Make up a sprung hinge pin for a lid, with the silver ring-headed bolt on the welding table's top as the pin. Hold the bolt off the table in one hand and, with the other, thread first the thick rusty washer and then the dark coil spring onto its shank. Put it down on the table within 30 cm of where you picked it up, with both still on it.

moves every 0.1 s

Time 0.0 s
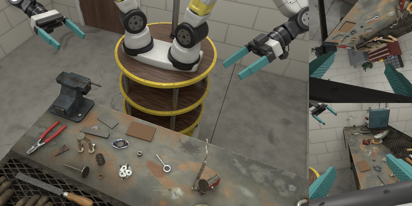C549 R422631443576532444447482417110e433566525 L564635405419549467515461409110e566562485

R500499501 L500500501500500500460
L497503498499501498460
L491509493499503494460
R501500501 L485517487499505489500
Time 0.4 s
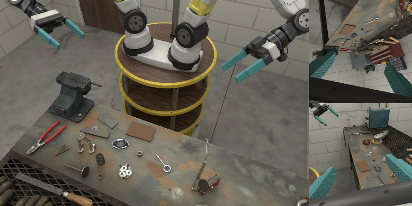C549 R422631443576532444447482417110e433566525 L561638403421553469509460409097e565562485

L481522482498507486460
L479524479497508485461
L479525479497508484500
L479525479497508483500
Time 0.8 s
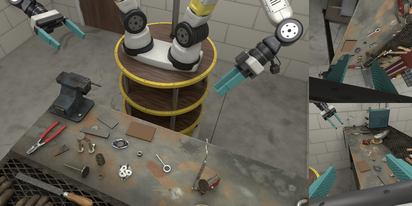C549 R422631443576532444447482417110e433566525 L552649393432569476487457411048e565562482

L479524478497508483500
L480525478497507483500
L480525479497507484500
L479524479497508484500
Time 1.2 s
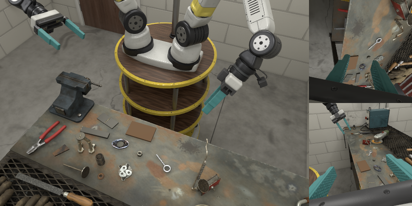C549 R422631443576532444447482418110e433566525 L542661383449584480466459415048e565564475

L480524478497508483500
L480524478497508483500
L480523478497508484500
L480523478496507484500
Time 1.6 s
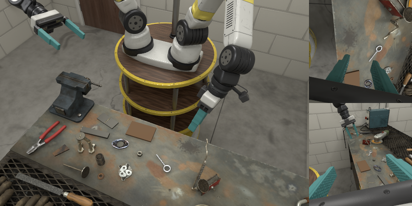C549 R422631443576532444447482418110e433566525 L533672373469593482446467423048e564567464

L480523478496507484500
L480523478497508484500
L480523477497508483500
L480523477497508483500
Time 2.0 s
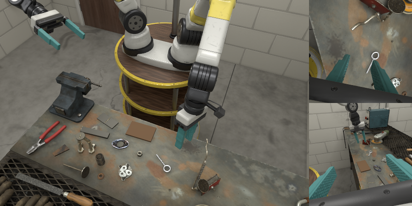C549 R422631443576532444447482418110e433566525 L523682362490598480430479432048e556572451

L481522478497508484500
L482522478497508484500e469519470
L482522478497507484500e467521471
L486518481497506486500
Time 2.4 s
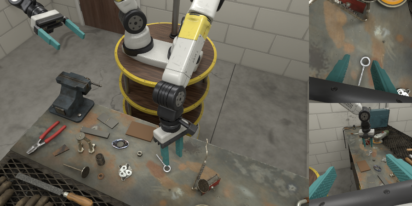C549 R422631443576532444447482418110e433566525 L514692352510597476419494442048e542580437

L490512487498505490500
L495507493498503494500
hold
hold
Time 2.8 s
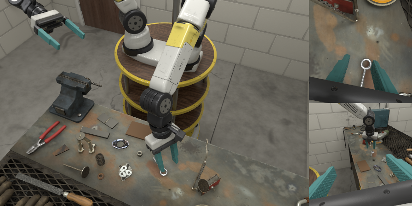C549 R422631443576532444447482417110e433566525 L512695349517595474416500445048e535584434

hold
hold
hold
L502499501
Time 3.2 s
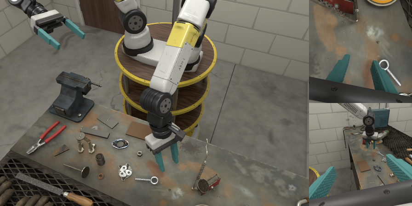C549 R422631443576532444447482417110e433566525 L512695349517595474416500445048e535584434

hold
hold
L500499500500499500500
L493499494500496499500
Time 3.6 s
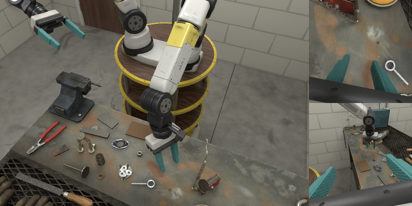C549 R422631443576532444447482417110e433566525 L512695348517595474417500444048e535584434

L484500485500494499500
L476501478499491499500
L473500474499489499500
L477499478499491499500
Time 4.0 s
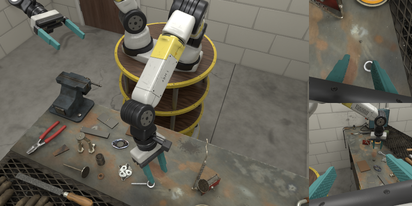C549 R422631443576532444447482417110e433566525 L501695338522595476426501433048e526593426

L485499485499494499500
R501499502 L493499493499497500500
hold
hold
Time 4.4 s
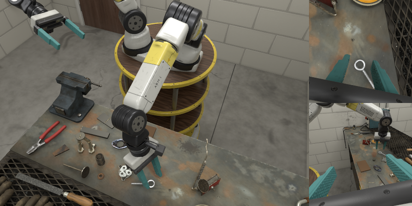C549 R422631443576532444447482417110e433566525 L498695335524594477429501430048e521598423

hold
L500508499
L500516498
L501518499
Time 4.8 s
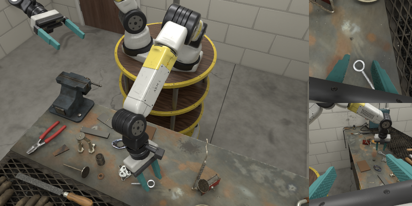C549 R422631443576532444447482417110e433566525 L498700334524594477429501430048e520600422

L502515500499500500500
L501512500
L500509500
L501505501
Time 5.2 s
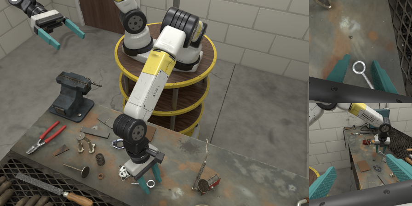C549 R422631443576532444447482417110e433566525 L498704334524594476429500430048e519602421

L501502501
L501502501500500500460
L501502501500500500460
L501502501500500500460
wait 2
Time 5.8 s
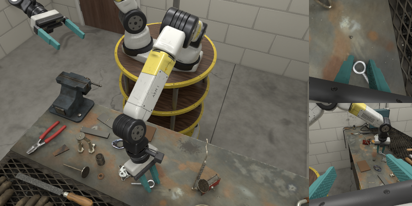C549 R422631443576532444447482417110e433566525 L498704334524594476429501430031e519602421

L501502501500500501469
hold
hold
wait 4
R505505489502501502460 L500490501500500505500
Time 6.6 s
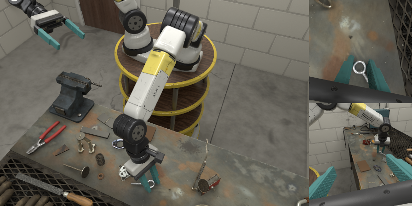C549 R422631443576532444447482417110e433566525 L498704334524594476429500430030e519602421

R509512477505503503460 L499478502499499510500
R513517467507504505460 L498471504498499514500e529480508
R514520459508505506500 L495473507499499517500
R515522455509506507460 L493481510499499518500
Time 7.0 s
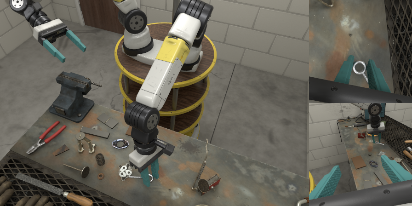C549 R426639428571542444444486419078e433567521 L496694336505597475431485429030e531593425

R515523455509507507462 L492490513499499519500
R515523455509507507500 L492495514499498519500
R514523455509507507500 L492496514499498519500
R514523454509506508500 L491496514499499519500
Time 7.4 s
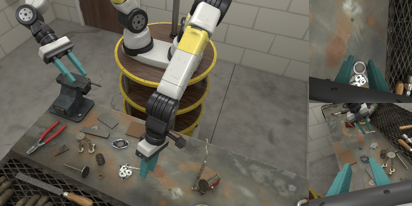C549 R433649408561557445437492422040e432569512 L492691341479594472440465428030e544587429

R514522455509506508500 L491495514499499519500
R514522455509507507500 L492494514499499519500
R514523455508507507500 L492494515499499519500
R515523455508506507500 L492495515499499520500
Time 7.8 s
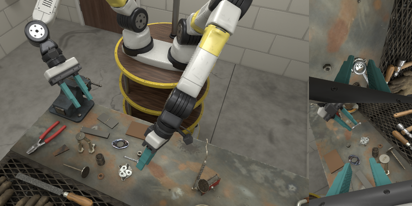C549 R439660387550570449432496427040e431573497 L488689347454584470454449427030e560587432

R514522456509507507500 L492495514499499520500
R514522456509507507500 L492494514499499519500
R514522456509506507500 L492493515498499519500
R513523456509506508500 L492493514498499520500
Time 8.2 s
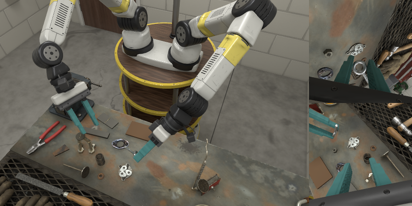C549 R445670367539581457426499433040e437581477 L484687353433567467472437428030e581595432

R514523456509506508500 L493493514499499520500
R513524457508507507500 L493492514499499519500
R512527460508507507500 L492492515498499519500
R509534468508506507500 L492492515498499519500
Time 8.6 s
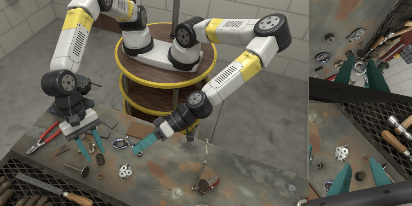C549 R451681348526590466420500440040e449597455 L481684359418545465493430429030e602618431

R506540477507505506500 L494492513498499518500
R502535489505503504500 L495494511499499515500
R500525498503502502500 L496496509499500510500
R498512501 L497497506499500505500
